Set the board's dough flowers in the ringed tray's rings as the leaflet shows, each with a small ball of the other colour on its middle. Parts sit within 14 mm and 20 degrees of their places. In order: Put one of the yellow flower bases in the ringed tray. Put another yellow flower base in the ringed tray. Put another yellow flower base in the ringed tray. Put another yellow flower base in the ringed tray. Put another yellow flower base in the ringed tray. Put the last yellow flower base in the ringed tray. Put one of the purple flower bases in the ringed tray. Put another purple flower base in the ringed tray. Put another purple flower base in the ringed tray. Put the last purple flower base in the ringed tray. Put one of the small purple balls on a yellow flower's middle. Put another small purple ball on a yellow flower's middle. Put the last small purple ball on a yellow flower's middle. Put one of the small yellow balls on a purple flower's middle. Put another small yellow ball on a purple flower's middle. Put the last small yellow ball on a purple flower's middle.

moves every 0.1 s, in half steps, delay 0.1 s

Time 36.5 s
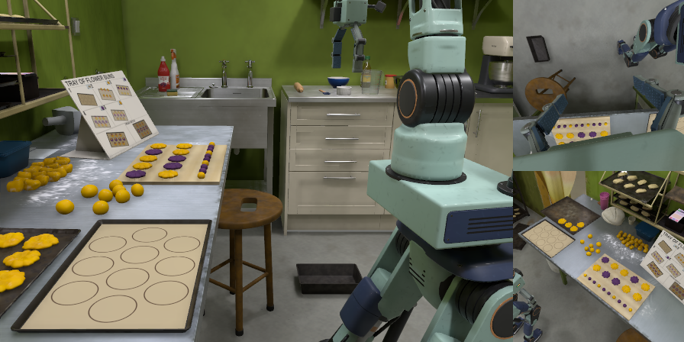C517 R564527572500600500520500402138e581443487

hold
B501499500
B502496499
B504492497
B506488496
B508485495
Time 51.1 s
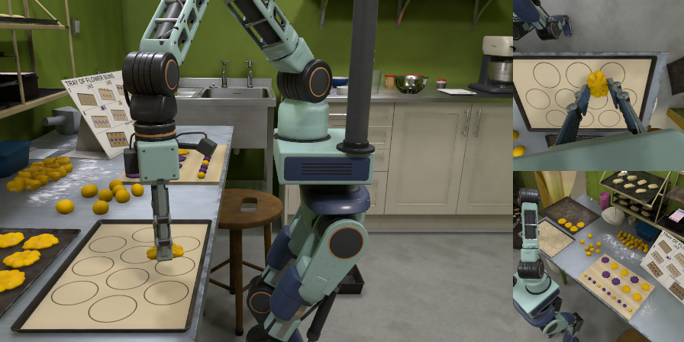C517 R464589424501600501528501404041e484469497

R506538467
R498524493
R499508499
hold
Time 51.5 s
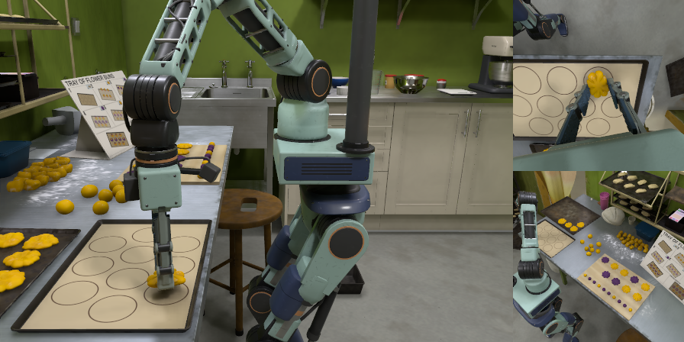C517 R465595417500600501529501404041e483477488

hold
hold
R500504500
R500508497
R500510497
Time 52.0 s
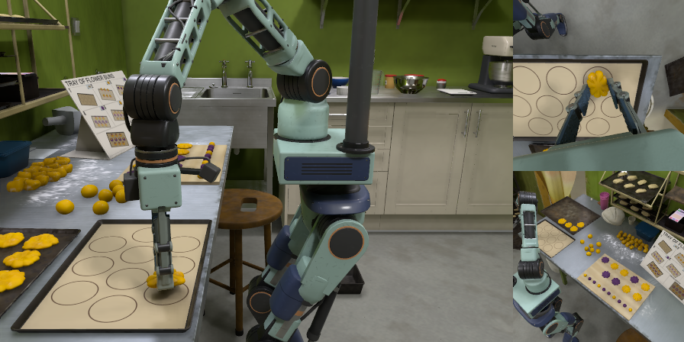C517 R465595417500600500529500404041e483477489

R500512497
R500512500
R500512500
R500510500
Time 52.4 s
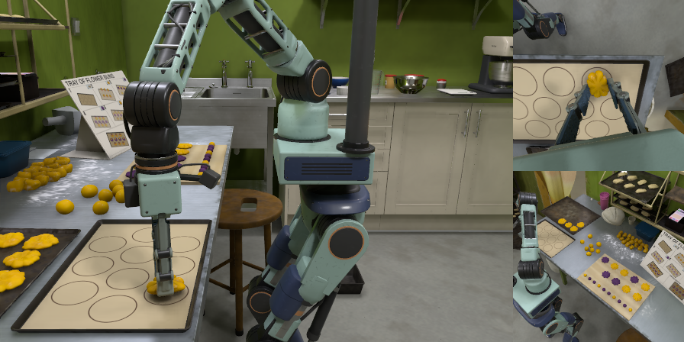C517 R465598417500600500529500404041e483478487

R500508500
R500506500
R500506500
R500506500
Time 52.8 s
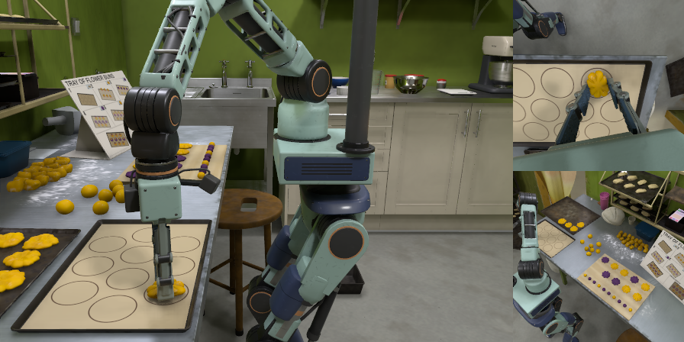C517 R465600417500600500529500404041e483479487

R500506500
R500508500
R500508500
R500508500
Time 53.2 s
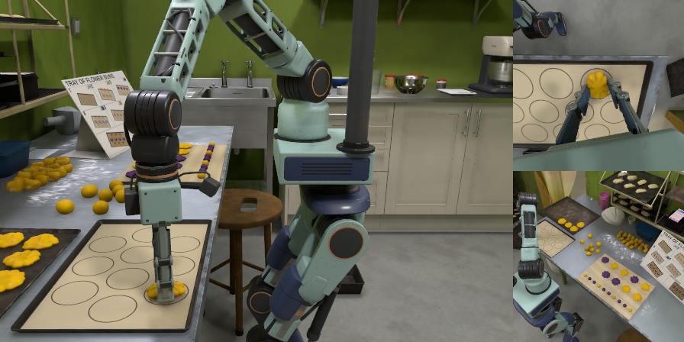C517 R465601417500600500529500404041e482480486

R500500500
hold
hold
hold
hold
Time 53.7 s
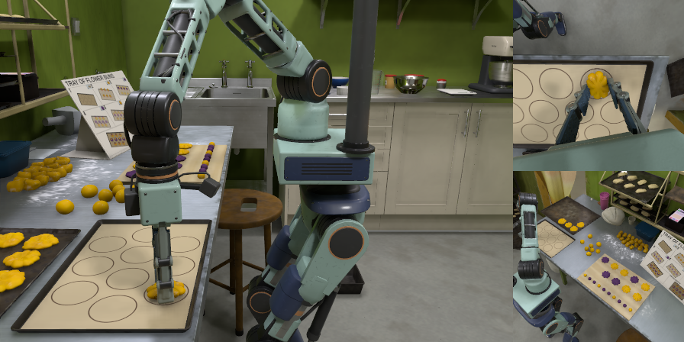C517 R465601417500600500529500404041e482480486

hold
R500500500500500500523
hold
hold
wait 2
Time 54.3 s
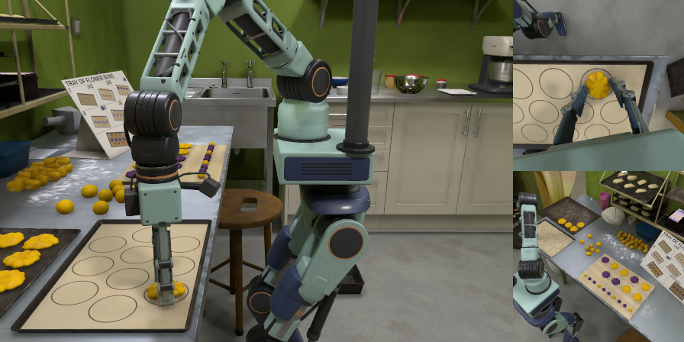C517 R465601417500600500529500404063e482480486

hold
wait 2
R500480500
R499456504
R493436526
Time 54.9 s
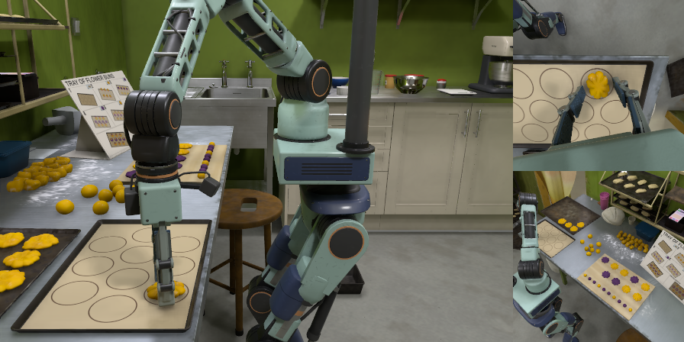C517 R465600417500600500529500404064e483479487

R484432553500498500508
R475446580500496500500
R471470598500496500500
R465488606501496499500
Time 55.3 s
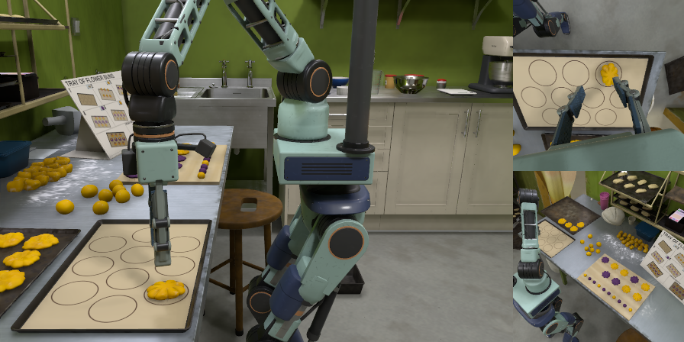C517 R462587427500600500530500405070e484468498

R467496608501496499500
R468498606501496499500
R468500606501496499500
R467500608501496501500e502476564
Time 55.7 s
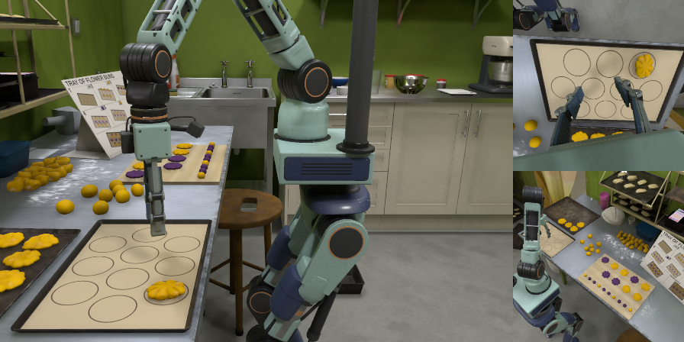C517 R455585450500600499533499406072e485460513

R468500609501496501500
R468500606503496500500
R468500606501496499500
R468500606501496499500
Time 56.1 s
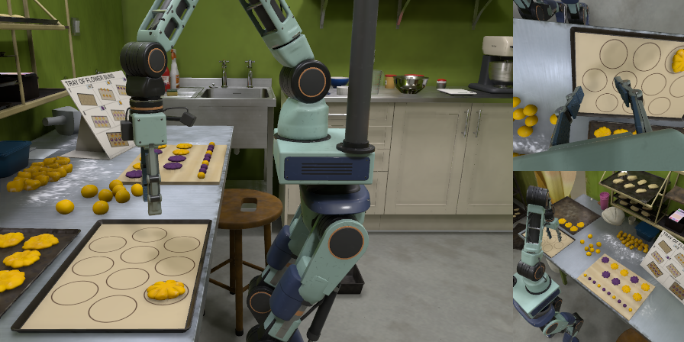C517 R448585474500600499536500407072e486455526

R468500606
R467500608501496501500
R468500606
R468500606503496500500
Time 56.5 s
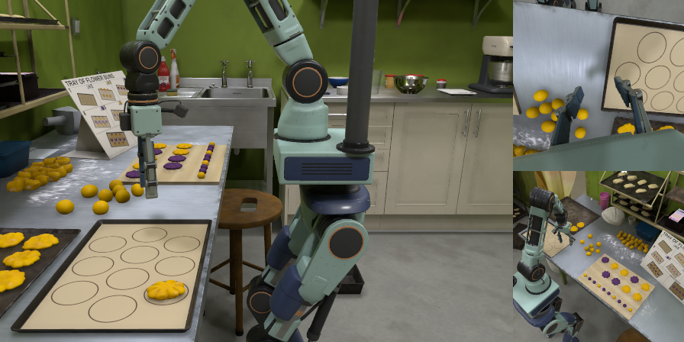C517 R441585497500600499539499408072e488452538

R467502608503496500500
R467502608501496499500
R468500606500496500500
R468500609501496501500
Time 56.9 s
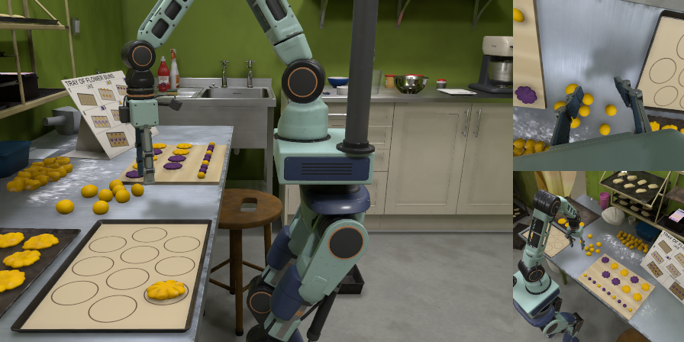C517 R433585520500600499542499409072e488452548

R469500605e497510548
R467500608503496500500
R467500608
R468500606501496501500
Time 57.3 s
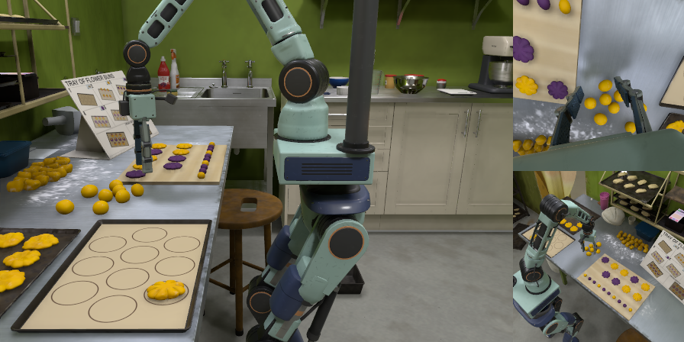C517 R426585544500600499544499410072e488454559

R470500608501496501500
R468502606500496500500
R467504608
R467510605501496501500
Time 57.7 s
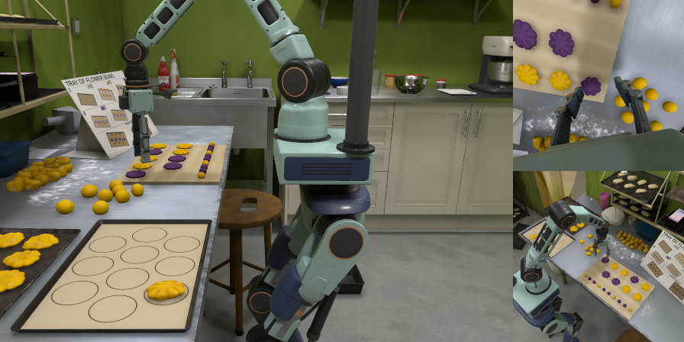C517 R419585567500600499547499412072e486458569

R472514596
R481520569501498501500
R488524540
R494516516
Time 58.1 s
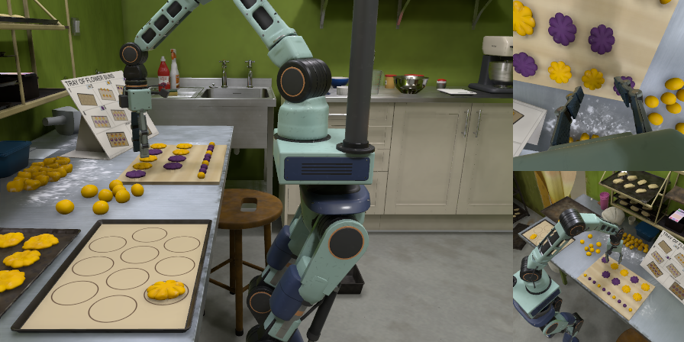C517 R413588587500600499549499413072e482465579

hold
R500500500
hold
R500504500
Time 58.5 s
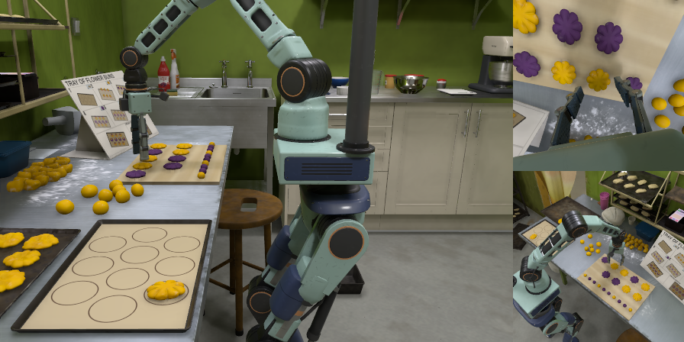C517 R412590589500600499549500413072e481466580

R501518499
R503532500
R500538500
R500532500500500500471
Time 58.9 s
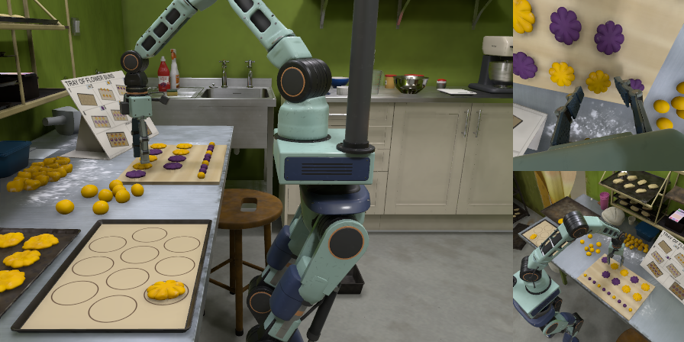C517 R413594589500600500549500413072e480468581

R500520500
R500510500
hold
hold
